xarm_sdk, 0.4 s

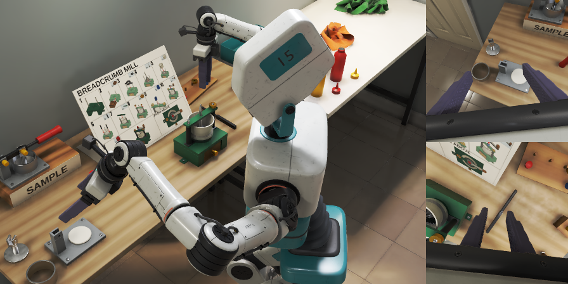R 359 -458 169, 0 2 -100, -18 -98 -2, 38. L 562 286 253, 65 -3 -76, -5 -100 0, 102. Base. Camera 73 1148 1231, 12 -76 -64, -99 -17 2
right.set_servo_cartesian([358.9, -457.7, 169.5, -179.0, -0.1, -10.4])
right.set_gripper_position(251)
left.set_servo_cartesian([562.5, 285.5, 252.7, 180.0, -40.2, -2.8])
left.set_gripper_position(679)
base.move(0.0, 0.0, 0.0)

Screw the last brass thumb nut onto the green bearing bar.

right.set_servo_cartesian([400.8, -565.0, 138.3, -179.8, -0.4, 13.7])
left.set_servo_cartesian([562.4, 285.4, 252.9, 180.0, -40.2, -2.8])
